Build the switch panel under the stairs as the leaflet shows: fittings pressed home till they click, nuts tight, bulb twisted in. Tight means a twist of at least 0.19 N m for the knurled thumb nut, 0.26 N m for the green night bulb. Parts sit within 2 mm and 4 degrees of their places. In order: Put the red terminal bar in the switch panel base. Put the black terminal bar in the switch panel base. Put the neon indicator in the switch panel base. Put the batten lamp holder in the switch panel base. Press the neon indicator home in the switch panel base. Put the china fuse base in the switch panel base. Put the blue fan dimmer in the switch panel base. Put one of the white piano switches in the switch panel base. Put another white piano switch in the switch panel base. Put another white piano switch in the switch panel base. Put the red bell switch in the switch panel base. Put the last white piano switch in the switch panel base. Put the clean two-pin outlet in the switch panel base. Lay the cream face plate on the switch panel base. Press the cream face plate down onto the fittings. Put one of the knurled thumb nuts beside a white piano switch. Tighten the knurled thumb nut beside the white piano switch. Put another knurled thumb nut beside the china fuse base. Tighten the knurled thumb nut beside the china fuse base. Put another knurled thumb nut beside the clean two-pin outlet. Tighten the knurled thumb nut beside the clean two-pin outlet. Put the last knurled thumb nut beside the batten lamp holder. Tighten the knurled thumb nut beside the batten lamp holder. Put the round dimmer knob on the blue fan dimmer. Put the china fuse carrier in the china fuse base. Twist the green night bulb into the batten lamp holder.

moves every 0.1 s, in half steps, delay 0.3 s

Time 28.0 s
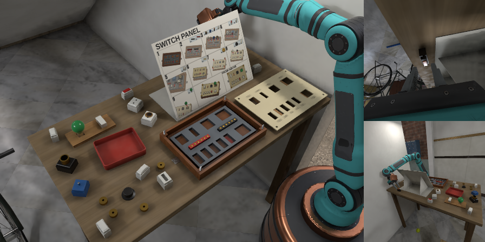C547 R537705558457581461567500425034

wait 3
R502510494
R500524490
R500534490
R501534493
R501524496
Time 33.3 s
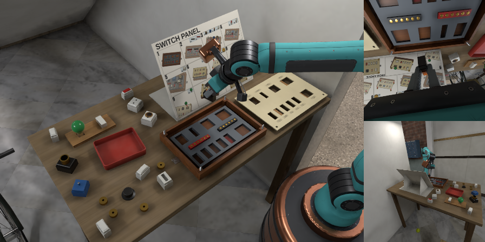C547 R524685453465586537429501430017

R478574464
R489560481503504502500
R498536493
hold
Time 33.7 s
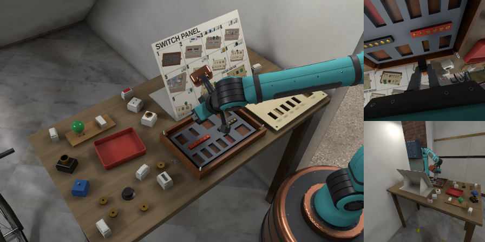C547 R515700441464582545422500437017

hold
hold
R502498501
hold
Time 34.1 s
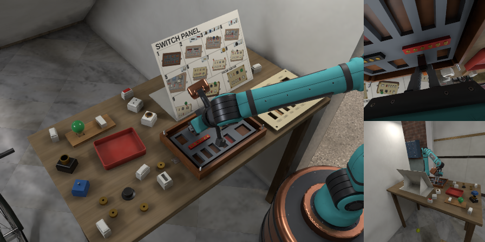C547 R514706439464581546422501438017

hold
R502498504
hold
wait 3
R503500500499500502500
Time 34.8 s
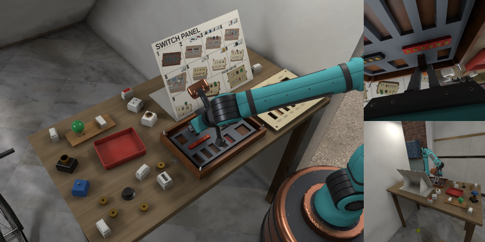C547 R514706440464581546422501438017

R503502500
R503506500
R503508500
R503512500
R503512500
R502514501
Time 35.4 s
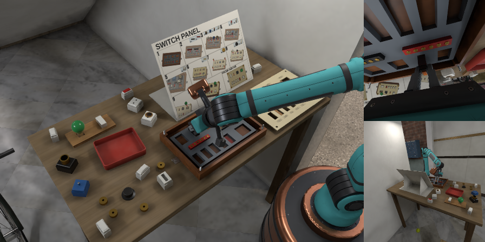C547 R514707440464581545422500438017

R502510501
R502508501
R502506501
hold
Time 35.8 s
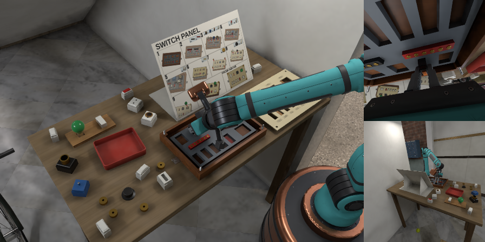C547 R514710439464581545422500438017

hold
R502502501500500500514
R502496501500500500513
R502474501498498499500
R502448501495494496540
R502438497486478486540
R503450493473460473529
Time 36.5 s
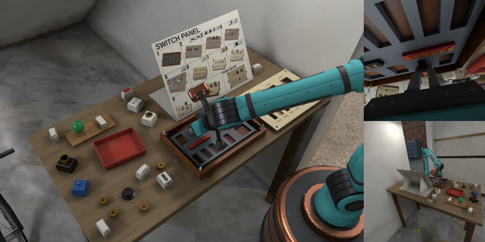C547 R514710439464582545422500438017

R500464490466446463500
R500468490464440456500
R503470490469440452500
R505470491473444453500
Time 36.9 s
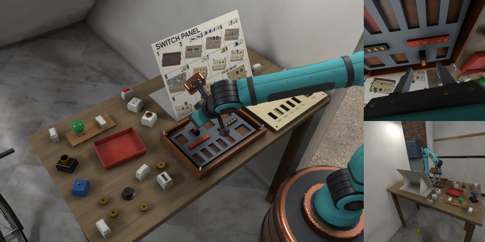C547 R515701439469591528435501424059

R505470494480452458500
R504472498486462466500
R503478500492476478500
R503488500497488488500
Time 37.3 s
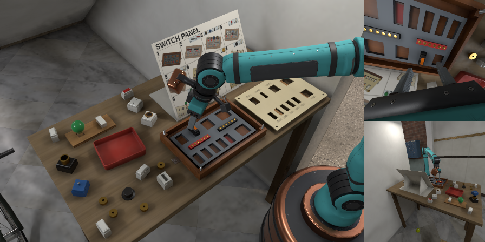C547 R515696437490599504465500406059

hold
hold
hold
B501501500
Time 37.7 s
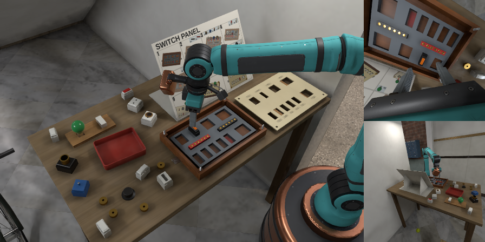C547 R515693437500600500476500403059

B503505498
B506512496
B509519494
B513525492
B517531489
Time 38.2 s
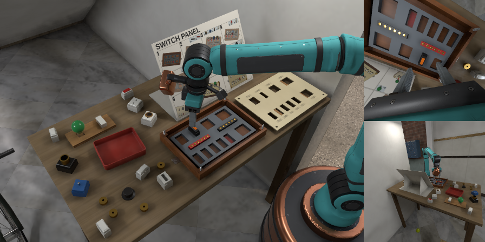C547 R514693437500600500475500403059

B520537487
B523542486
R501498498 B525547485
B528552483
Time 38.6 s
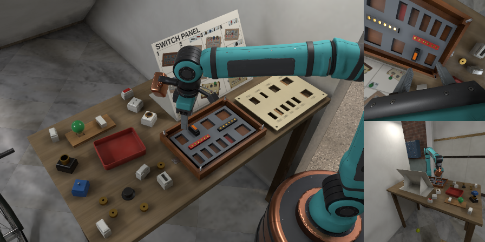C547 R505694433500600500473500404059

B530556481
B532558480
B533561479
B534563479
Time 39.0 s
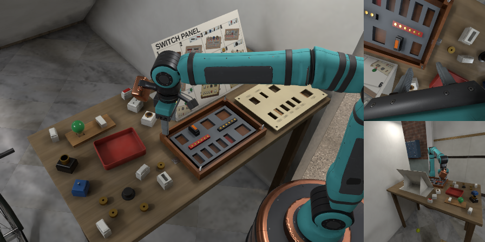C547 R488694426500600500468500405059

B534564478
B535564478
B535564478
B535563479
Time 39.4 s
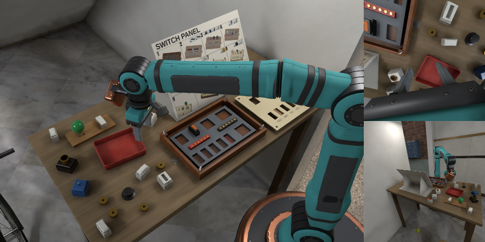C547 R467694418500600500462500407059

B533562479
B532560480
B531557481
B529553482
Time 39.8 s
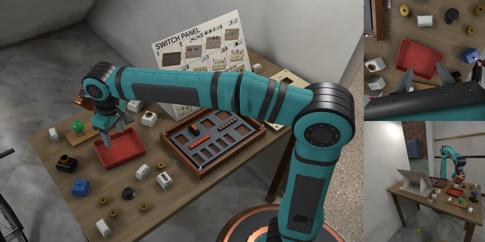C547 R444694413500600500456500410059

B526548483
B523544485
B521539487
B518533489
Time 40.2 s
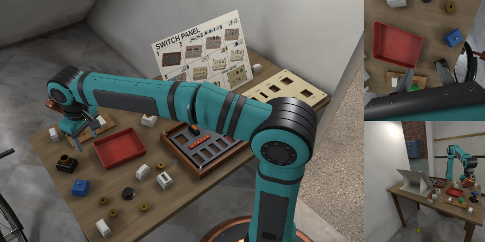C547 R426694409500600500452500412059

B514527491
B511521493
B508515495
B504508497
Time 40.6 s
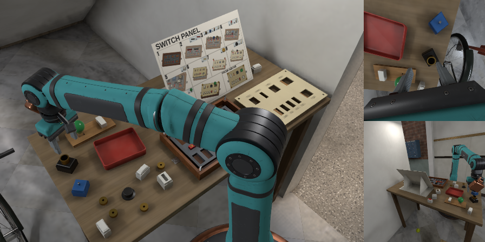C547 R411694406500600500448500414059

hold
hold
hold
hold
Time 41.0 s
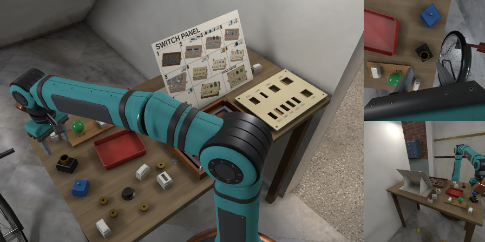C547 R406694406500600500447500415059

R507478495500496500500
R510466490500492500500
R517484483500476500500
R518522481500464500500
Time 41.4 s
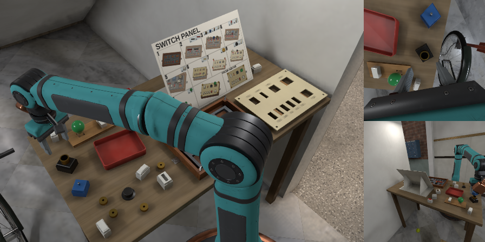C547 R407694406500600500447500415059

R515552484500458500500
R509560492499462502500
R505554497499474502500
R504544498
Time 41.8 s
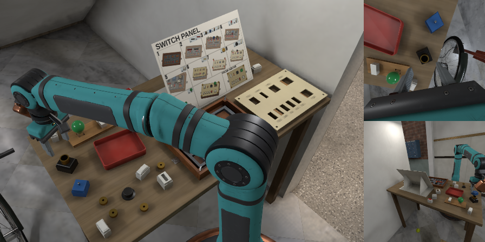C547 R409695403500600500464500407059

R503526500
hold
hold
hold
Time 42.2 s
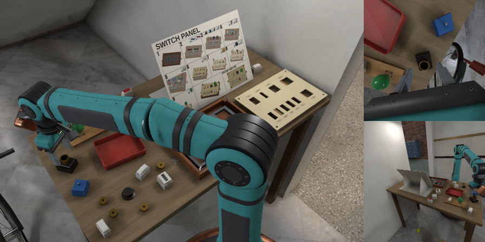C547 R410703402500600500475500403059

hold
hold
hold
R501496498
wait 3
R504520498
R504542498501500498500
R504554498
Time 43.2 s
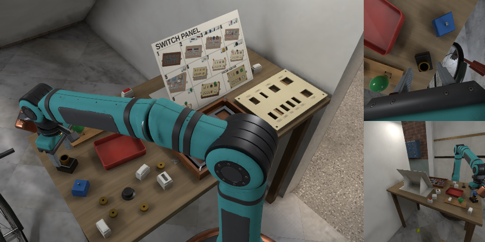C547 R410703402500600500475500403059

R503548500
R503530500
R503512500500500500475
hold
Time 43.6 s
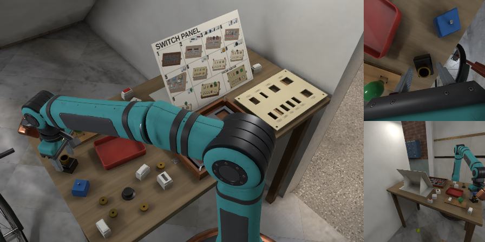C547 R410711402501600500475500403059

hold
hold
R503494500
R506470502
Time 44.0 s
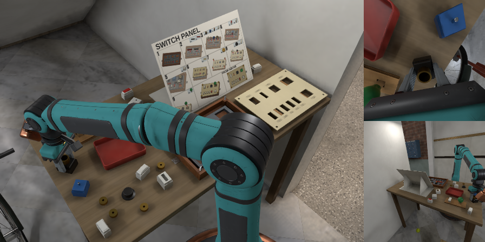C547 R410713402501600500475500403043

R518444507500496503500
R549424522500490503500
R587422536500484500500
R617436550500480500500
R633454558501478498500
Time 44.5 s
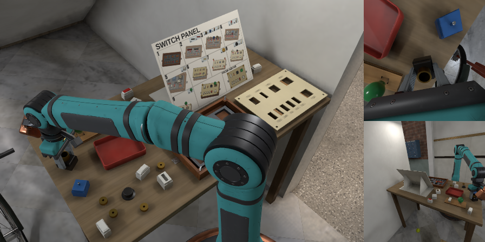C547 R413706403500600500477500403043

R642474562501476498500
R646486563501472498500
R646492563501470498500
R646496563501468498500
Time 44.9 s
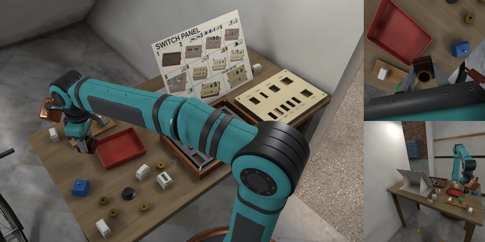C547 R431698412499600500488500401043

R646498563501468498500
R648498565500466497500
R649498563500466497500
R648498562502466497500
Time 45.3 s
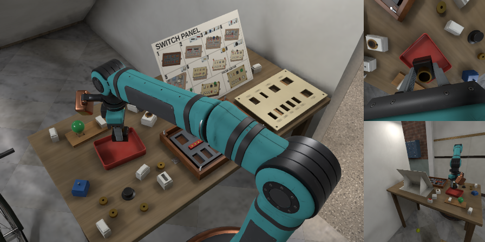C547 R460696424499600500509500400043

R646500563502466497500
R646500563502466497500
R648498565501468498500
R648498565501468498500
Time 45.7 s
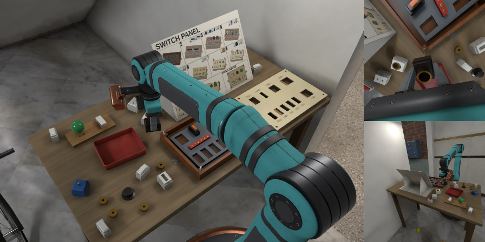C547 R485696435499600500529500404043

R648498565500470497500
R646500563501472496500
R646504563501474496500
R642512560502478497500
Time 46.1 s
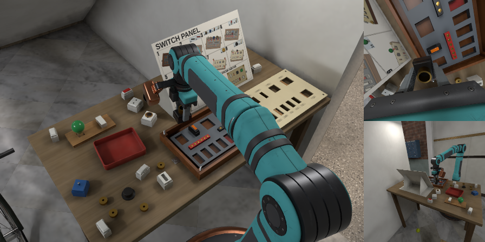C547 R511696447499600500547501412043

R626526554501482498500
R603540544500486497500
R569548529
R537550514
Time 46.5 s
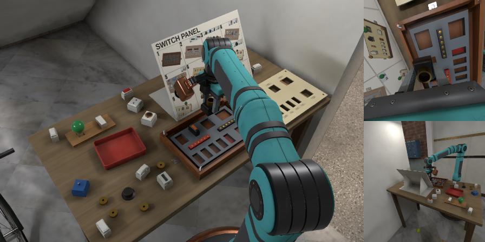C547 R535698457499600500559501419043

R515534504501498498500
hold
hold
hold
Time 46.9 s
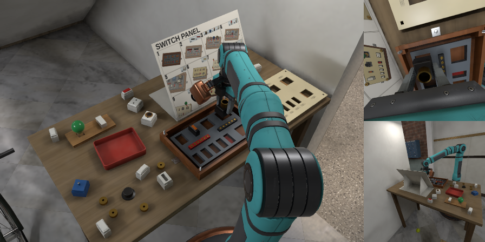C547 R544706461500600500562500422043

hold
hold
R500498497
R498498496
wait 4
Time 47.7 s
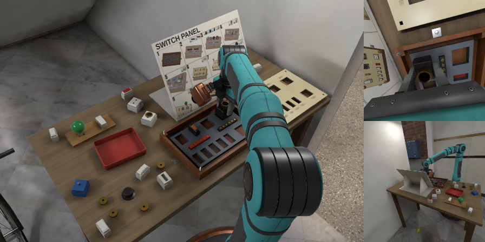C547 R544707461500600500563500422043

R500502497
R500504497
R501508498
R501508498
R501508498
R500508497
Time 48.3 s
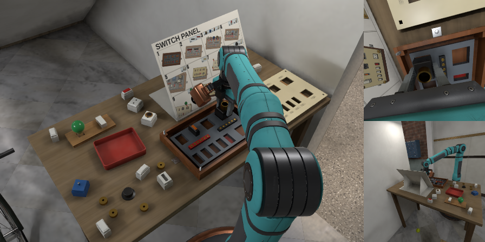C547 R544708461500600500563500422043

R500508497
R500510497
R500510497
R501508498
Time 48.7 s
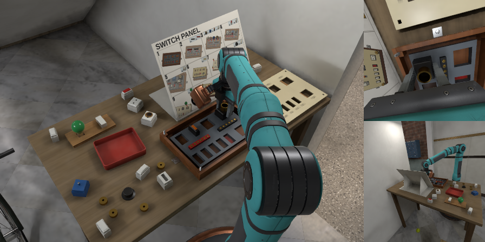C547 R544710461500600500563500422043

R501506498
hold
R500504497
hold
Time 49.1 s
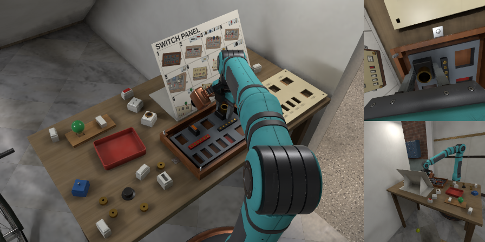C547 R544711461500600500563500422043

hold
R501498498
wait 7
R500498497500500500514
R500498497500500500511
hold
hold
R500490497
R493468492
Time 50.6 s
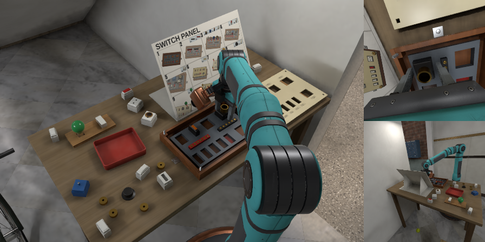C547 R544711461500600500563500422054

R479444481
R446440452
R413452426
R390474407
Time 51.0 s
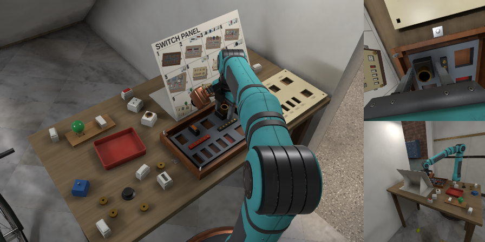C547 R543710461500600500563500422054

R386494406
R400516417
R422536435
R453548460
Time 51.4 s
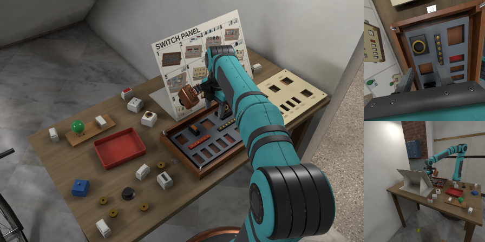C547 R528701449501600501563500422054

R479550481
R495534493
R500516497499500502480
hold
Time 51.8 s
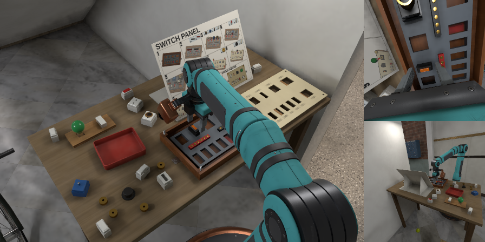C547 R515708439501600500563500422054

hold
hold
hold
hold
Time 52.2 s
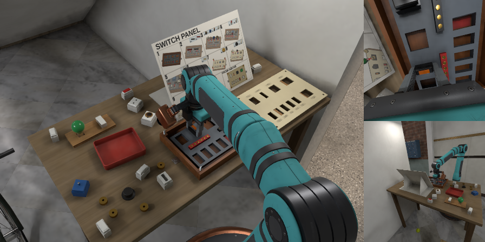C547 R515711438500600500563500422043

hold
R501500498
R501502498
R501504498
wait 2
R501498498
hold
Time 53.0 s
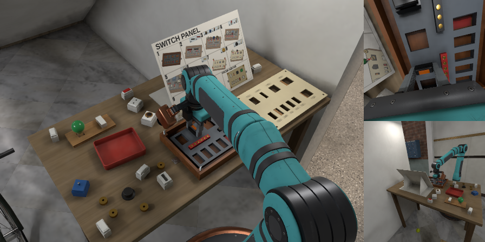C547 R515711438500600500563500422043

hold
hold
R501498498500500500514
R501498498500500500511
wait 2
R500496497
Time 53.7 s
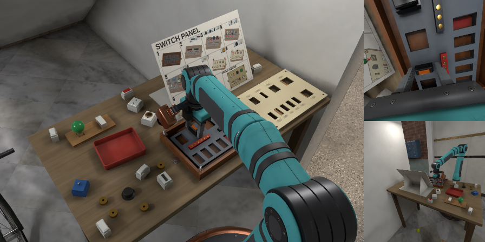C547 R515711438500600500563500422055

R499476494
R497454488500500500505
R484440459
R466442424500502500500
R453456396
R444472381502504501500
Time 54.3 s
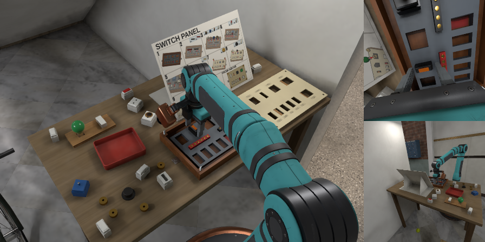C547 R515707437500600500563500422059

R442486377
R441496376499504502500
R442502377
R444506378
